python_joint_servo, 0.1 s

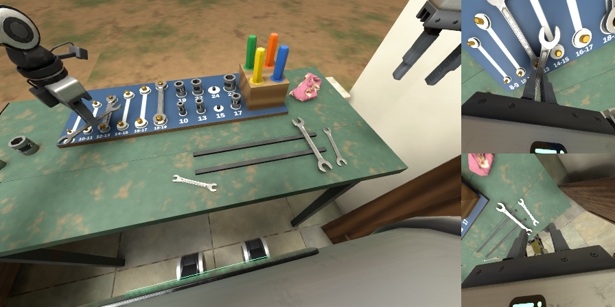R joints 107 85 -79 111 -78 115 -121, 330 -408 215, 0 0 -100, -51 -86 0, 43. L joints 104 45 -112 82 101 -80 -9, 513 279 66, 0 0 -100, -68 -73 0, 11. Torso joints 326. Base. Head -12 55. Camera 111 -15 388, 56 -12 -82, -21 -98 0
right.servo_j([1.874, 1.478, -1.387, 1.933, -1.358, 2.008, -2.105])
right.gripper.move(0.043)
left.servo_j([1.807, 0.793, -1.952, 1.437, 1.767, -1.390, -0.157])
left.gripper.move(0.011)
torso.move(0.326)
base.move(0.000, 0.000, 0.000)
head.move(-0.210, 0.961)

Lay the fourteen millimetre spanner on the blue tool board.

right.servo_j([1.872, 1.481, -1.389, 1.934, -1.359, 2.004, -2.106])
left.servo_j([1.800, 0.713, -1.966, 1.340, 1.797, -1.373, -0.014])
left.gripper.move(0.000)
torso.move(0.327)
